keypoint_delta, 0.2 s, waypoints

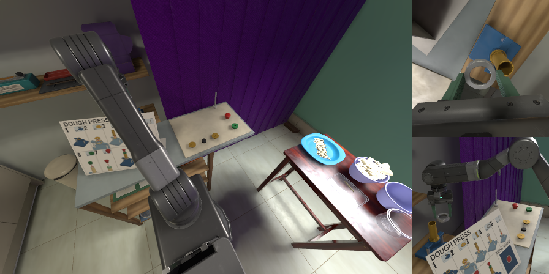R -467 476 677, 0 100 0, -86 0 51, 59. Base. Camera 715, 0 79 62, 100 0 0

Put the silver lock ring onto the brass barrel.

R465502525496500514504500486 B500500500
